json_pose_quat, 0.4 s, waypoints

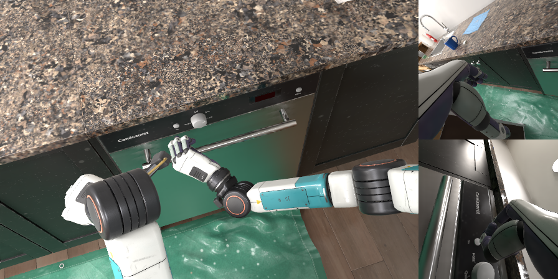R 664 -250 821, 70 -71 -10, 65 58 48, 0, tips 27 49 84, 17 55 121, 6 38 90, -9 35 87, -23 35 80. L 600 21 1057, 0 0 -100, -100 0 0, 93, tips 15 10 122, 21 -103 119, 4 -105 123, -13 -106 119, -28 -101 98. Camera 282 112 1694, 31 -39 -87, -87 -48 -10
{"right": {"position": [0.664, -0.250, 0.821], "rotation": [0.663, 0.448, 0.592, -0.094], "gripper": 0.000, "thumb": [0.027, 0.049, 0.084], "index": [0.017, 0.055, 0.121], "middle": [0.006, 0.038, 0.090], "ring": [-0.009, 0.035, 0.087], "little": [-0.023, 0.035, 0.080]}, "left": {"position": [0.600, 0.021, 1.057], "rotation": [0.002, -0.707, 0.707, 0.000], "gripper": 0.093, "thumb": [0.015, 0.010, 0.122], "index": [0.021, -0.103, 0.119], "middle": [0.004, -0.105, 0.123], "ring": [-0.013, -0.106, 0.119], "little": [-0.028, -0.101, 0.098]}}

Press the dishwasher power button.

{"right": {"position": [0.670, -0.261, 0.821], "thumb": [0.021, 0.045, 0.080], "index": [0.018, 0.050, 0.120], "middle": [0.006, 0.036, 0.087], "ring": [-0.009, 0.031, 0.079], "little": [-0.019, 0.032, 0.072]}, "left": {"rotation": [0.002, -0.706, 0.708, 0.000]}}
